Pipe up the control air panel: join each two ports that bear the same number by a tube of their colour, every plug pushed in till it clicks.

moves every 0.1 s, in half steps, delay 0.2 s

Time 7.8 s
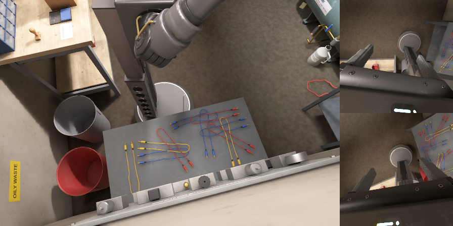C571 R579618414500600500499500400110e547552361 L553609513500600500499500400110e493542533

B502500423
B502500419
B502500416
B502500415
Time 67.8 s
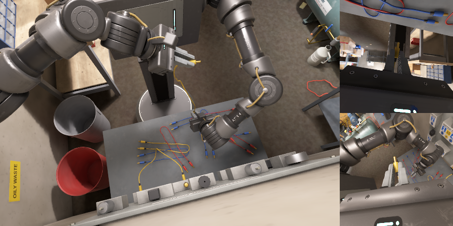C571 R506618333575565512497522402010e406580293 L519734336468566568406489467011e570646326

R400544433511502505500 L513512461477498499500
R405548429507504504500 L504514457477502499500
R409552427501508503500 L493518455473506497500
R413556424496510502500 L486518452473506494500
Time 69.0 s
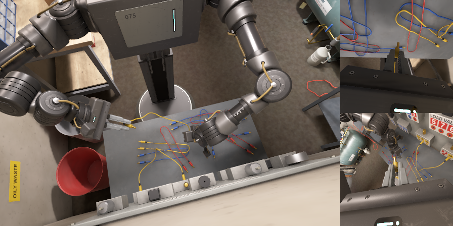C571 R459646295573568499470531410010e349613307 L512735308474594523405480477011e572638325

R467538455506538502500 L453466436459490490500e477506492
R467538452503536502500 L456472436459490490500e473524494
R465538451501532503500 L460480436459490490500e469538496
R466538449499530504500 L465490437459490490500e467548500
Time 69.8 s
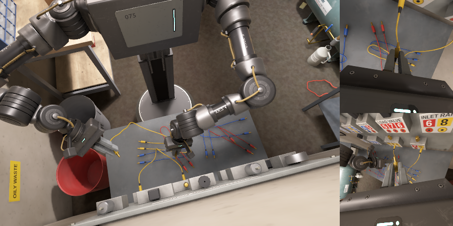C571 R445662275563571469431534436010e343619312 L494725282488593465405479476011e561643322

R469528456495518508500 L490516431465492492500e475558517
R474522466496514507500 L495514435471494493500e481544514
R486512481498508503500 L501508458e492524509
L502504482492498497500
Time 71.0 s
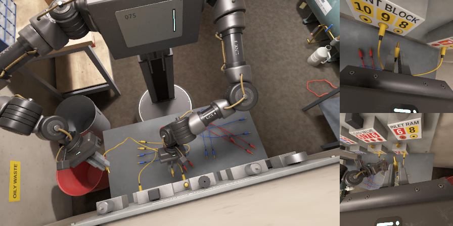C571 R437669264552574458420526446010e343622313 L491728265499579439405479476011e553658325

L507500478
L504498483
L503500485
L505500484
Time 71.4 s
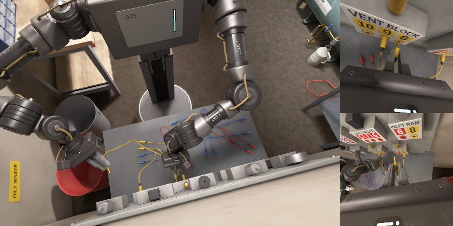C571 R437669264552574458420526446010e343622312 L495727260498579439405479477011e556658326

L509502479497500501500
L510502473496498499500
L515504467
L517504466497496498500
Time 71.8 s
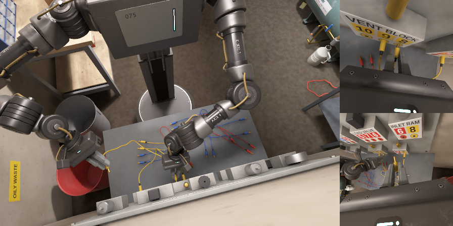C571 R437669265552574457420526446010e343622313 L495727258497579439405479477011e555658325

L519504460494496498500
L521506456492494497500
R503506488502500501500 L521506456
L521506461
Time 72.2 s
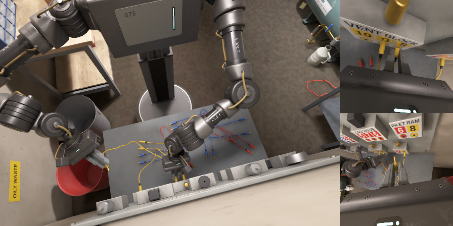C571 R437668266553573457420526446010e342622313 L496727257497579439405479477011e555658325

hold
L521506461
hold
L521506464
L514504475496496499500e499492497
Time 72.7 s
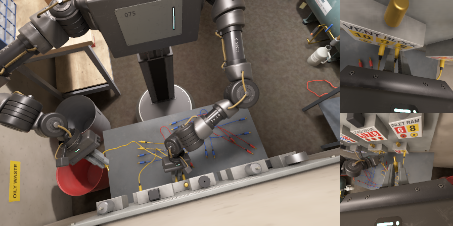C571 R436668266552574457420526446010e343622313 L496728256498579438405479477011e554658325

L508502488498498499500
L501500498500500500500
L499498504
L498498506
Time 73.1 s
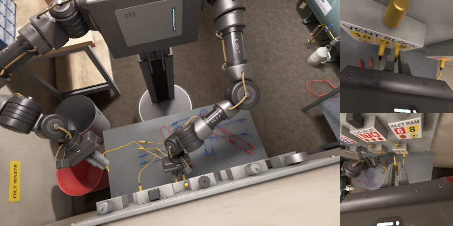C571 R437669265552574458420526446010e343621312 L496728256498579439405479477011e554657325

hold
hold
hold
hold
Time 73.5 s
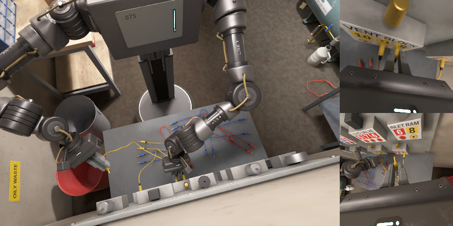C571 R437669264552574458420526446010e343621312 L496728256498579439405479477011e555657325

hold
L498498506500500500510
L498498506500502500508
hold
L501500503500500500500
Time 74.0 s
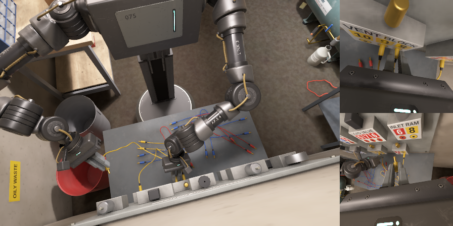C571 R437669264552574458420526446010e343621312 L496728256498579439405479477011e555657325

R502510489502508504500 L502490511
R502530468506520509500 L505468529501502498500
R503550452510530511500 L524454551501510496500e549484506
R503562447511534512500 L555458566501522491500e583476516
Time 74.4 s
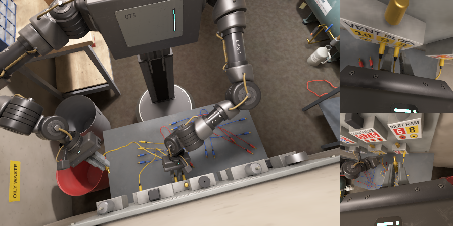C571 R437670264551574457419525447010e343621312 L496727257498579439405479477019e555657325

R503560454510534511500 L583470578500532486506e612474530
R504544464508528510500 L595478581498538484500e624472545
R501526479506520506500 L597484582496540483500e625472557
L597484582495540482500
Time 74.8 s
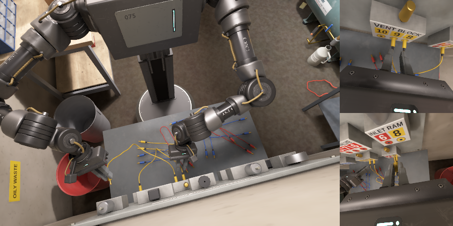C571 R437680255537581454408523467010e353624303 L504719268494579439402484489019e569654328

R498502499 L594484583495538482500
R497500501 L594484583495538485500
L594482580494536487500
L596482579493534488500e610476624
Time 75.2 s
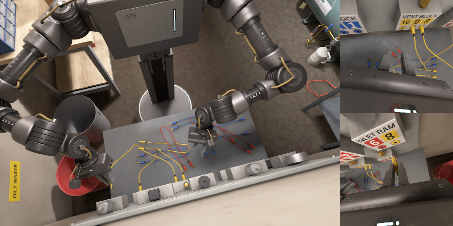C571 R437684252530583453405521476010e357624300 L522716283487578439401496515025e593649340

L596480579493532488500
L595478578492532490500
L592476579492530490500
L592474579493528493500
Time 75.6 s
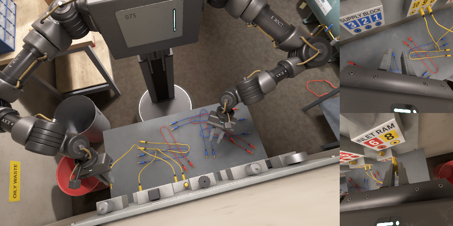C571 R437684252531583453405521475010e357624301 L538713296481577439406504534025e614645363

L594472580493526493500
L592474579493526493500
L591476580492526495500
L593474582490526493500
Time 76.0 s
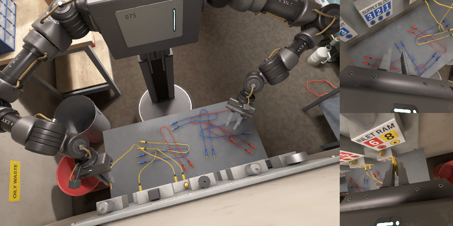C571 R437684252531583453405521475010e357624301 L559708313473575440416512553025e627638392

L593474582490524493500
L591474583490524493500
L588476581490524493540
L590474582488526492540
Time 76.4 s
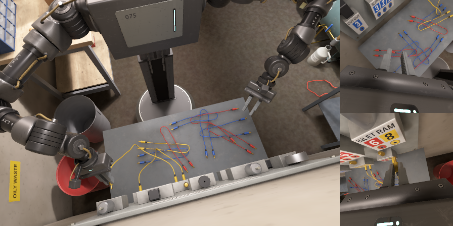C571 R437684252531583453405521475010e357624301 L576703328466573441427519565025e630627419

L588474581488526492540e473458592
L585476579487526494540
L576478571489522495540
L563482560491518496540
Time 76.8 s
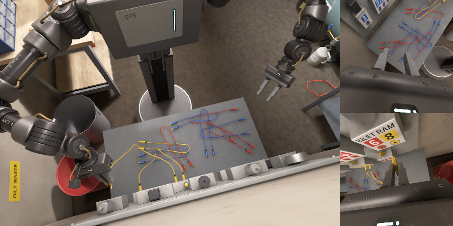C571 R437684252531583453405521475010e357624301 L594698344460570441439527575046e626617439

L542488539495512497535
L521494519
L505500503500502500500
hold
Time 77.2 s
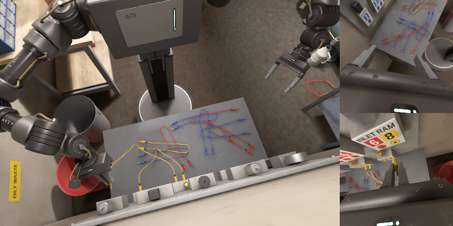C571 R437684252531583453405521475010e357624301 L606694356454568442450534579104e623612449

hold
R495492482
R490486467500498500500
R493488460
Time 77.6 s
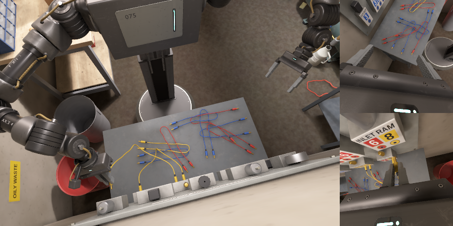C571 R437684252531583453405521475010e357624301 L607694356454568443451534580110e623612449

R500496467
R506500476
R505500484
R504500486
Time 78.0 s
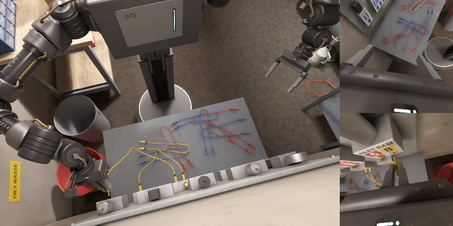C571 R436682246531583454406521474010e358624300 L607694356454568443451534580110e623612449

R503500485
R506500480498500499500 L499498502
R507500474497502498500
R509500468494502498500
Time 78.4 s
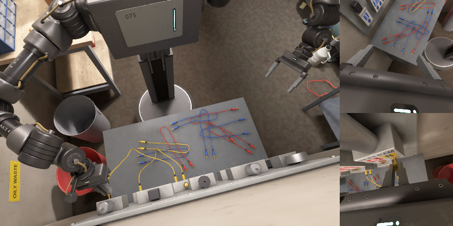C571 R437682243531583454406521475010e360624299 L607694356454568443451534580110e623612449

R510500466494502498500
R510498463492504497500
R510498459
R511500457491504496500
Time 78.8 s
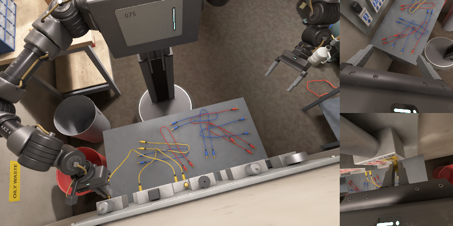C571 R437682241531583454406521474010e361624298 L607694357454567442451535580110e622612449

R511500457
R511502462
hold
hold
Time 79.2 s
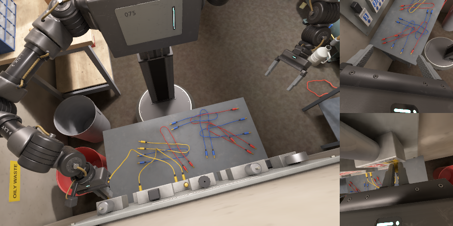C571 R437682240531583453405521475010e362625298 L607694358454567442451535580110e622612449

R509500468 L503504488
R507500478495502497500
R504500491498500499500
R501500498e492492505
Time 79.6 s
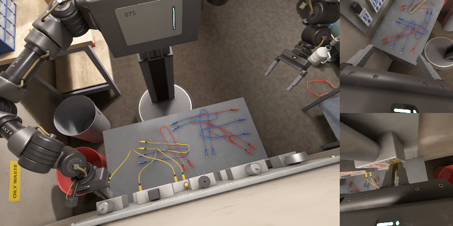C571 R438682240530583453405521475010e362625297 L607694358454567442451535580110e623612449

R501500506500498500500
R498500506
L500500500
hold
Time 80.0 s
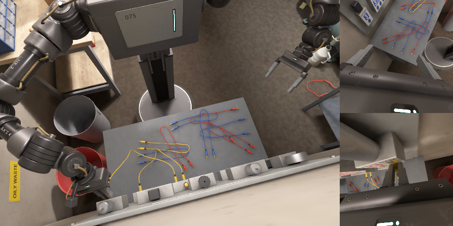C571 R438682240530583453405521475010e361623298 L607694356454568443450534580110e622612449

hold
R498500506503498499510
R498500506503498499508 L499498502
hold
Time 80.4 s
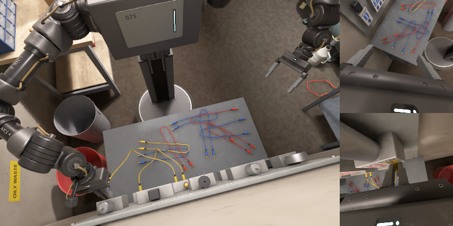C571 R438682240531583453405521475010e361623298 L607694356454568443450534580110e622612449

R499500502500500500500
R496490507 L499510487502490501500
R489468521499498502500 L495530468508472503500
R473464545497488505500 L492550447514454504500
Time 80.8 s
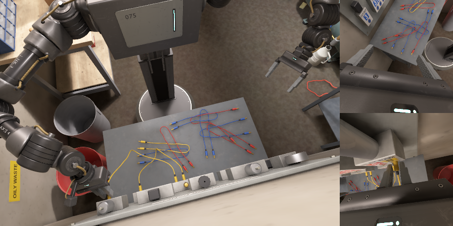C571 R437682241531583454406521475018e361623298 L607694356454568442450534580110e622612449

R458484573494468513500 L488562430518440505500
R444516590492452519506 L485570424517434506460
R440534597489444521500 L483578420513430509460
R435540593484444518500 L483584420508430510460
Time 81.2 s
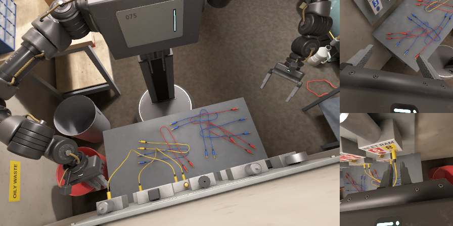C571 R432678251532584455409515462018e355621302 L605704345470572437427526564110e625616443

R429542587481446514500 L485586421503430509460
R422538576478452507500 L485588424500432507460
R414536566476456504500 L486590426497432505460
R406532560476458501500 L482590429495430504460e483596368
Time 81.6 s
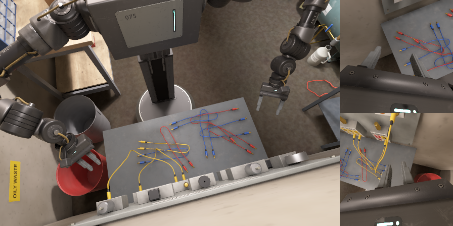C571 R419685268538583459427500432024e339624317 L602720330495574433405517526070e630627424

R403530558475456498500 L480588432495430504470e470598371
R406524560475454498540 L478580435495430504500
R407520566475452498540 L477576440497430505500
R413514572476450501540e469464614 L475568450496430509500
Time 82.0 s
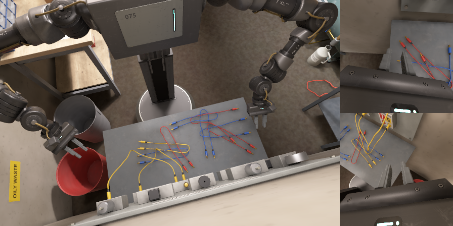C571 R402691280549576459449487415024e322624343 L599736317523573435403514481024e627645400

R420508575476450501540 L471554460496432514500
R431506570478452500540 L474546471496436517500
R441504557482460498539 L482542476496444517500
R461504539487472498500 L492536483497460512500
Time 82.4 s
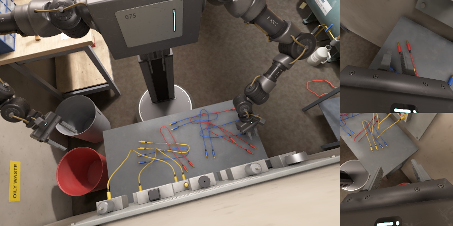C571 R386694294562570465478472406078e316617366 L593749307544574449420506440024e616663383

R482502520 L497522491498480506500
hold
R502500501
hold
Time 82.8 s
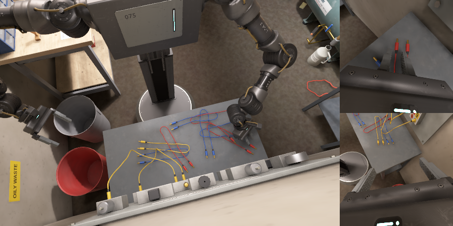C571 R379694300567567470493465407110e315613374 L591754305549577459435500424024e606677381

L501500498500498500500
L505508492500492500500
R504500501503498499500 L511518483500484500500
R528506504508494498500 L516528482500486500500e480510475
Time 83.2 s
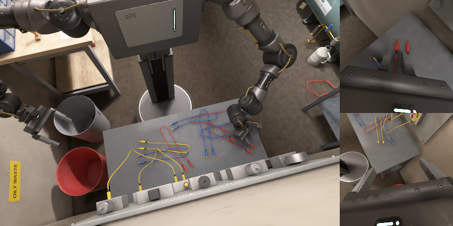C571 R379694300567568470493465406110e315613374 L592754304549577459436500423024e606677381

R558514509512490496500 L521530483
R588520514518486495500 L521528485
R606522516523484494460 L518526488
R614524519523486494460 L513518492
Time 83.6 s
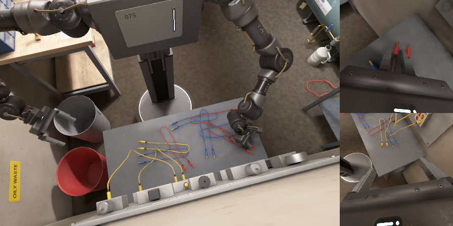C571 R386696302570568477496471404110e315615370 L595759301552577463442500419024e602679377

R617526521520488494460 L508512495500500500476
R616526520516490494460 L504504498
R615526522513492494473 L500496500
R615528522510494495500 L498472506500502500500
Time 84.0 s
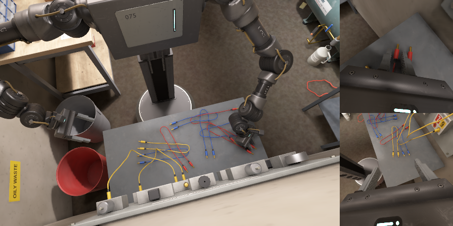C571 R408701305574567493504485401080e318622354 L597763300552577463442500419019e602679375

R615530522509496494500e547548413 L496444514499506502500
R616530520507496493500e553552415 L491418521501516503500
R614528519504498493500 L485406526501528506500
R615528522503498495500 L481404526500536507500e552454548
